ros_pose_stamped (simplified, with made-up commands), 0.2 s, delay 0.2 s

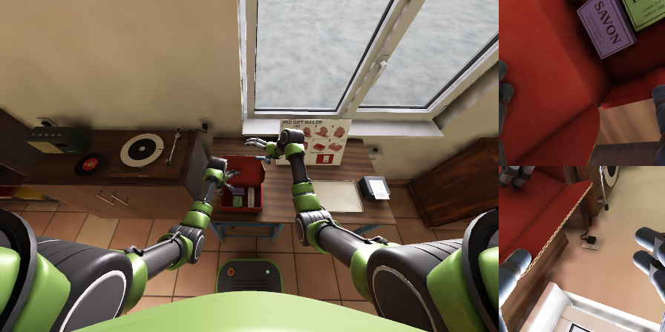R 645 -19 304, 34 82 -47, 18 43 88, 95, tips 0 -57 146, 12 55 147, -12 55 147. L 562 111 121, 37 -31 -88, -67 57 -48, 126, tips 0 76 145, 12 -74 147, -12 -72 147. Base. Head 0 58. Camera 102 -1 1032, 53 0 -85, 0 -100 0
right_pose: {position: {x: 0.6452, y: -0.0193, z: 0.3044}, orientation: {x: 0.167, y: 0.840, z: 0.505, w: 0.102}}
right_gripper: {position: 0.0951}
right_thumb: {thumb_x: 0.0000, thumb_y: -0.0568, thumb_z: 0.1458}
right_index: {index_x: 0.0115, index_y: 0.0553, index_z: 0.1468}
right_middle: {middle_x: -0.0115, middle_y: 0.0553, middle_z: 0.1468}
left_pose: {position: {x: 0.5617, y: 0.1115, z: 0.1213}, orientation: {x: -0.406, y: 0.880, z: -0.222, w: 0.106}}
left_gripper: {position: 0.1261}
left_thumb: {thumb_x: 0.0000, thumb_y: 0.0757, thumb_z: 0.1449}
left_index: {index_x: 0.0115, index_y: -0.0738, index_z: 0.1466}
left_middle: {middle_x: -0.0115, middle_y: -0.0719, middle_z: 0.1472}
base: {forward: 0.0000, left: 0.0000, turn_left: 0.000}
head: {pan: 0.000, tilt: 1.011}

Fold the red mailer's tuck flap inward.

right_pose: {position: {x: 0.6574, y: -0.0823, z: 0.3109}, orientation: {x: 0.264, y: 0.824, z: 0.478, w: 0.155}}
right_gripper: {position: 0.0934}
right_thumb: {thumb_x: 0.0000, thumb_y: -0.0556, thumb_z: 0.1458}
right_index: {index_x: 0.0115, index_y: 0.0560, index_z: 0.1466}
right_middle: {middle_x: -0.0115, middle_y: 0.0560, middle_z: 0.1465}
left_pose: {position: {x: 0.5585, y: 0.1122, z: 0.1126}, orientation: {x: -0.406, y: 0.877, z: -0.234, w: 0.108}}
left_thumb: {thumb_x: 0.0000, thumb_y: 0.0834, thumb_z: 0.1420}
left_index: {index_x: 0.0115, index_y: -0.0740, index_z: 0.1469}
left_middle: {middle_x: -0.0115, middle_y: -0.0734, middle_z: 0.1467}
base: {forward: 0.0000, left: 0.0001, turn_left: 0.000}
